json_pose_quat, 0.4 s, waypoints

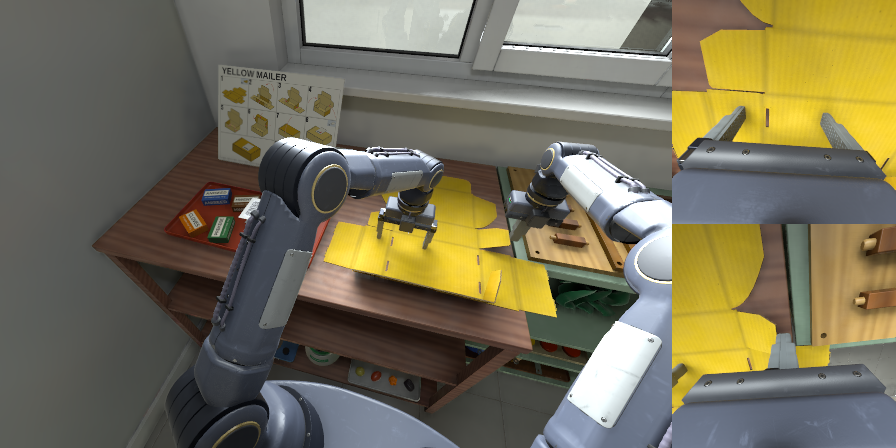R 620 -259 48, 0 -1 -100, 4 -100 1, 0. L 549 8 15, 1 0 -100, 3 -100 0, 109. Base. Head 18 48. Camera 46 24 596, 64 21 -74, 32 -95 0
{"right": {"position": [0.620, -0.259, 0.048], "rotation": [0.005, 1.000, 0.019, 0.002], "gripper": 0.000}, "left": {"position": [0.549, 0.008, 0.015], "rotation": [0.000, -1.000, -0.016, -0.004], "gripper": 0.109}, "base": [0.000, 0.000, 0.000], "head": [0.322, 0.836]}

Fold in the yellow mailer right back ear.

{"right": {"position": [0.619, -0.215, 0.080], "rotation": [0.001, 1.000, 0.019, 0.002]}, "left": {"position": [0.547, 0.009, -0.001], "rotation": [0.009, -1.000, -0.009, 0.000], "gripper": 0.110}, "head": [0.319, 0.836]}
